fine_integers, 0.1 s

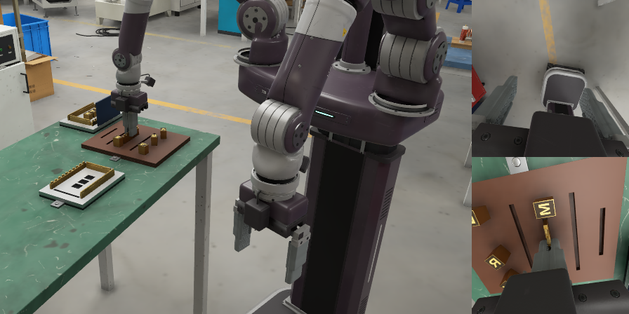R 205 -544 839, 0 0 -100, 34 -94 0, 4. L 484 204 967, 0 0 -100, 0 -100 0, 94. Base. Camera 980 567 1459, -66 -59 -46, -68 73 5
20488,-54391,83942,-30922,-5492,-7,417,48381,20392,96734,-31402,2,34,9400,0,0,0

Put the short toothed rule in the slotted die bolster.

20624,-54327,86864,-30905,-5560,-2,18,48363,20430,96742,-31417,1,26,9400,2,-1,0
